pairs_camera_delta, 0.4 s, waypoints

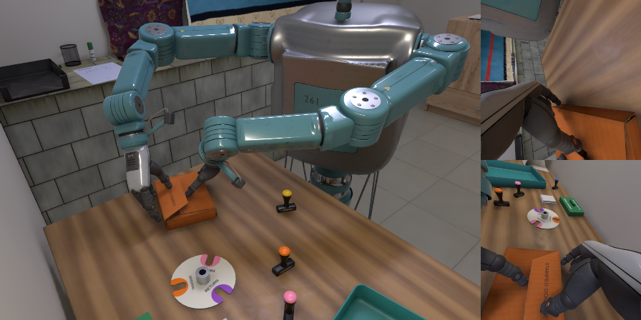R -179 93 770, 36 68 64, -13 72 -69, 55, tips 13 -1 124, 15 94 125, 6 44 74. L -106 58 831, -58 66 48, -31 36 -88, 52, tips 16 -1 125, 15 -94 125, 6 -44 74. Base. Camera 1339, -3 -85 -53

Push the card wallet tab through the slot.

R: position x=+3 y=+5 z=+5 rotation rx=-2.0 ry=+3.8 rz=+5.3 grip=-14 thumb thumb_x=+3 thumb_y=+4 thumb_z=+1 index index_x=+0 index_y=+0 index_z=+0 middle middle_x=+0 middle_y=+0 middle_z=+0 | L: position x=+0 y=+1 z=+3 rotation rx=+0.5 ry=-1.6 rz=-1.3 grip=-2 thumb thumb_x=-3 thumb_y=-2 thumb_z=+0 index index_x=+0 index_y=+0 index_z=+0 middle middle_x=+0 middle_y=+0 middle_z=+0 | base forward=+0 left=+0 turn_left=+0.0
